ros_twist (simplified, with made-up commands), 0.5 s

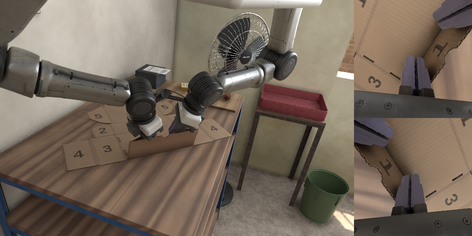R 178 -16 909, 41 17 -90, 78 -58 24, 2. L 204 71 909, 25 -37 -89, -97 -7 -24, 2. Base. Camera -322 477 1329, 63 -62 -47, -67 -74 8

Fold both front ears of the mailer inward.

right_twist: {linear: {x: -0.002, y: 0.000, z: 0.000}, angular: {x: -0.02, y: -0.01, z: 0.05}}
right_gripper: {position: 0.000}
left_twist: {linear: {x: -0.002, y: -0.001, z: 0.000}, angular: {x: 0.02, y: 0.00, z: -0.05}}
left_gripper: {position: 0.000}
cmd_vel: {linear: {x: 0.000, y: 0.000}, angular: {z: 0.000}}
